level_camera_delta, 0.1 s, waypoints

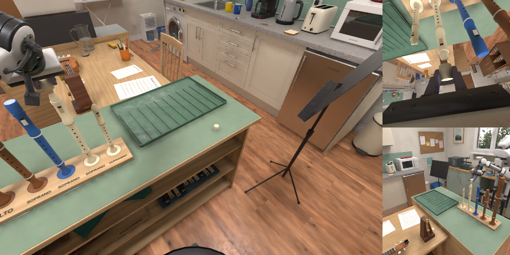R -398 262 454, -40 72 56, -81 0 -58, 28. Base. Camera 645, 0 69 73, 100 0 0

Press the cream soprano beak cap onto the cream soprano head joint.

R497504504500500500472 B500500500
